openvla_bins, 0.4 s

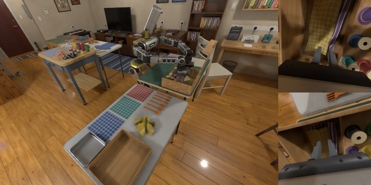R 406 -112 1117, 21 81 54, -79 -19 59, 22. L 505 -203 1220, 11 89 44, -79 -19 58, 22. Base. Camera 728, -7 -77 -63

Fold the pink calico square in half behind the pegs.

131 93 100 125 130 126 51 132 91 103 130 133 118 51 128 128 128
